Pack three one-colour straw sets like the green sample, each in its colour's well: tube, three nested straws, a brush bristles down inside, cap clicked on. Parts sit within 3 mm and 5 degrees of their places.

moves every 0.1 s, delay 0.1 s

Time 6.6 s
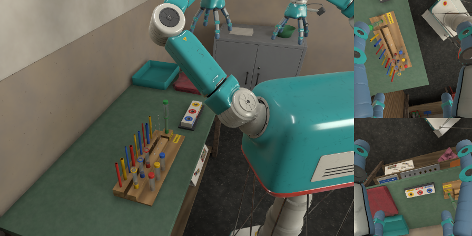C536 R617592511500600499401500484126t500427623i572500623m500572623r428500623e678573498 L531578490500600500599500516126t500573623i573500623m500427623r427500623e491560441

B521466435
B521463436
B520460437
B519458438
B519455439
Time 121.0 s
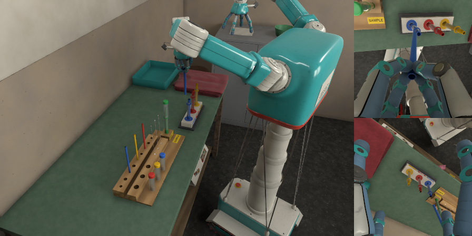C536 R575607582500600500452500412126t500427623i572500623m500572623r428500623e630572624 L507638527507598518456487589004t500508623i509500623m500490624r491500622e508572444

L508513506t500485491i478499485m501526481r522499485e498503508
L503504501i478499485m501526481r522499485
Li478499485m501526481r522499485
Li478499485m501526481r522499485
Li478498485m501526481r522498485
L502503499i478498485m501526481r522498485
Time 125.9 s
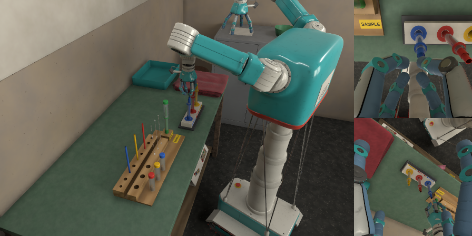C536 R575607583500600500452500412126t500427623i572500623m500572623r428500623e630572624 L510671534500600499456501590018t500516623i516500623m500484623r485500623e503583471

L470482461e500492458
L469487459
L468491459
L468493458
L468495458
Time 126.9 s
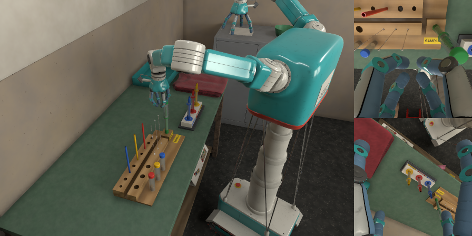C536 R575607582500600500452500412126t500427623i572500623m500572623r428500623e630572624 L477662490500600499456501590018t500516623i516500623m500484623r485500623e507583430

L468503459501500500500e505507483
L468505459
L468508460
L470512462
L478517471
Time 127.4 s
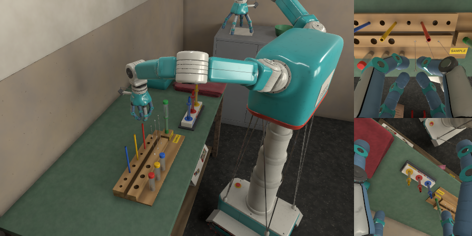C536 R575607582500600500452500412126t500427623i572500623m500572623r428500623e630572624 L459665468501600500456500590018t500516623i516500623m500484623r485500623e509587422

L486518481
L494511492
L498503498500500501500
hold
L501499499
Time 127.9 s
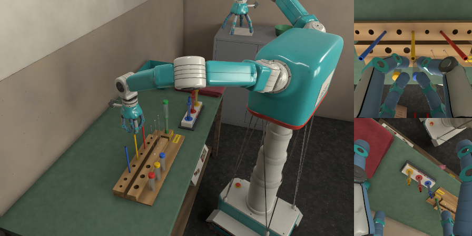C536 R575607582500600500452500412126t500427623i572500623m500572623r428500623e630572624 L452672459500600500456500590018t500516623i516500623m500484623r485500623e508591422

hold
hold
L501508500
L501517500
L501520500
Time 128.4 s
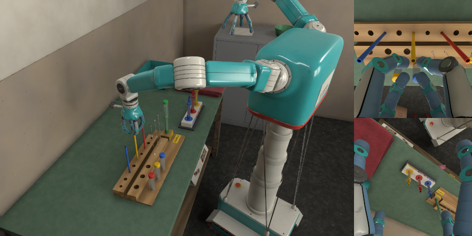C536 R575607582500600500452500412126t500427623i572500623m500572623r428500623e630572624 L452675459500600500456500590018t500516623i516500623m500484623r485500623e507591422

L501518500
L501510499
hold
hold
hold
Lt500496500i497500500m500504500r504500500
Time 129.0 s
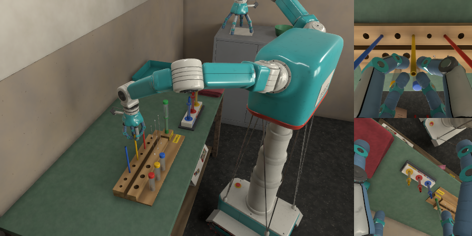C536 R575607582500600500452500412126t500427623i572500623m500572623r428500623e630572624 L452681459500600500456500590018t500516623i516500623m500484623r485500623e506594424

Lt500495500i496500500
Lt500495500i496500500m500505500r505500500
Lt500495500i495500500m500505500r505500500
Lt500495500i495500500m500505500r505500500
Lt500495500i495500500m500505500r505500500
Lt500499500i497500500m500501500r505500500
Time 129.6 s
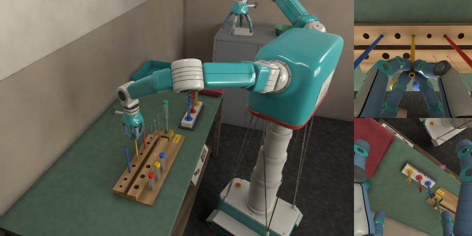C536 R575607582500600500452500412126t500427623i572500623m500572623r428500623e630572624 L452681459500600500456500590006t500509624i511500623m500490623r491500623e506594424

Lt500496497i494500496m500507496r506500496
Lt500489493i484500490m500517490r515500490
Lt500483488i476500482m500525482r523500482
L501497500t500483488i475500481m500526481r523500482
L501486500t500485490i474500481r521500485
L500474500t500487491i475500482r519500486
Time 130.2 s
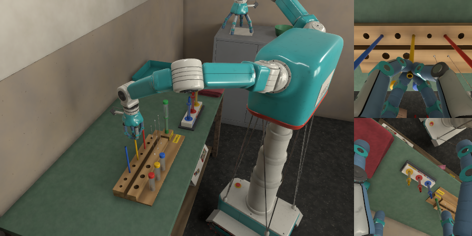C536 R575607582500600500452500412126t500427623i572500623m500572623r428500623e630572624 L452681459500600500456500590001t500505621i509500623m500491623r495500621e506594424

L500464500t500487492e506486495
L501459501m501526481
L502452503
L503446505i475499482m501526481r518499488
L505443508t500493495i481499488m501520487r511499493
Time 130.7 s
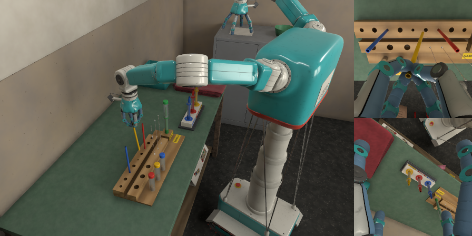C536 R575607582500600500452500412126t500427623i572500623m500572623r428500623e630571624 L453662460500600500456500590000t500504621i509500623m500491623r496500621e510588420

L507445513i481499488m502520487r511499494
L510448521t501493496i480498487m502522486r511498494
L513453528t501492496i479498487m502521486r511498493e501484513
L518462535t501492496i480498487m502521486r512498493e500484516
L522471541501500499500t501492495i480498487m502521486r512498492e498486518
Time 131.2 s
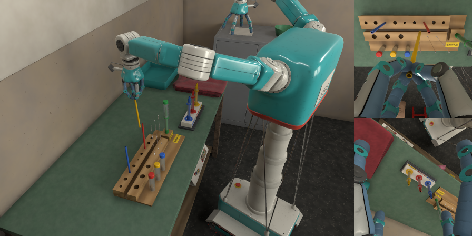C536 R575607582500600500452500412126t500427623i572500623m500572623r428500623e630572624 L457634469500600500456500590001t500505622i509500623m500491623r495500622e512580422

L525480543502500499500t501492495i479498487m502521486r512498493e497488518
L526485542503500499500t501492495i479498487m503522486r512498493
L528488542503500499500t501492495i479498486m503522485r512498493
L530490542503500499500t501492495i479498486m503522485r512497493
L532493541503500499500t501492496i479498486m503522485r511497493
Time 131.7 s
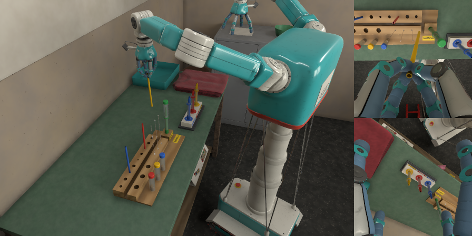C536 R575607582500600500452500412126t500427623i572500623m500572623r428500623e630571624 L469624492501600503456497590001t500505622i509500623m500491623r495500622e511574431

L533495540503500499500t501492496i479498486m503522485r511497493e500489520
L533496540503500499500t501492495i478497485m503522484r511497493
L533496540503500499500t501492495i478497485m503522484r511497493
L533497540503500498500t501492495i478497485m503522484r511497493
L533498540503500499500t501492495i478497485m503522484r511497493
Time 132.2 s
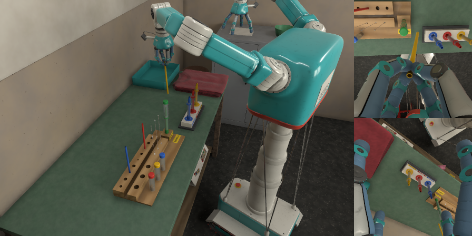C536 R575607582500600500452500412126t500427623i572500623m500572623r428500623e630571624 L486622514503600508456494590001t500505622i509500623m500491623r495500622e510569442

L533500540503500499500t501493496i478497485m503522485r510497494
L533501540503500499500t501493496i478497485m503522485r510497494e503492530
L533502541503500499500t501493496i478497485m503523485r510497494e504493532
L532503541503500499500t501493495i478497484m503523484r510497494e505495533
L531506541504500499500t501493495i478497484m503523484r510497494e505499534
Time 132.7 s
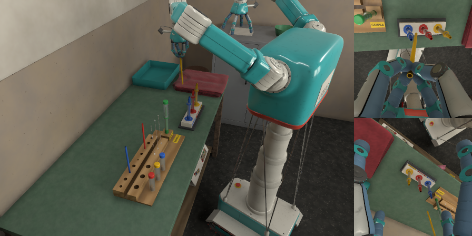C536 R575607582500600500452500412126t500427623i572500623m500572623r428500623e630571624 L504622537505599513456490589001t500505622i509500623m500491623r495500622e511565458

L530508541504500499500t501493495i478497484m504523484r510497494e506501535
L529513540503500499500t501493496i478497485m504523484r510497494e506503537
L527517538503500499500t501492496i477497484m504524483r511497494e506506536
L521521530t501492496i477497484m504524483r511497494e505508529
L514523519t501492495i477497483m504525482r512496493
